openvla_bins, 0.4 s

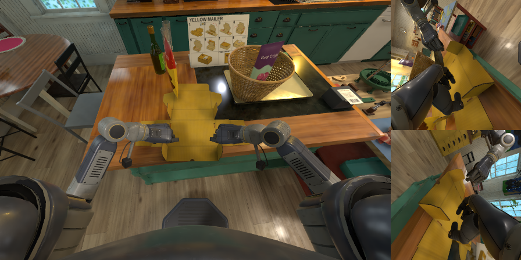R 113 37 612, -6 5 100, -100 0 -6, 10, tips 17 28 105, 18 64 106, 6 43 73, -10 40 65, -21 39 59. L -124 45 611, 4 17 98, -100 3 3, 14, tips 17 -26 106, 17 -68 108, 6 -43 74, -9 -41 66, -21 -39 59. Base. Head 0 57. Camera 627, 0 -54 -84

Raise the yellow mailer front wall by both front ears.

129 128 128 129 128 128 37 128 126 129 127 131 130 128 128 129 128 128 129 128 128 129 117 126 128 150 130 129 38 128 128 128 128 128 128 128 128 128 128 128 128 128 128 128 128 128 128 128 128
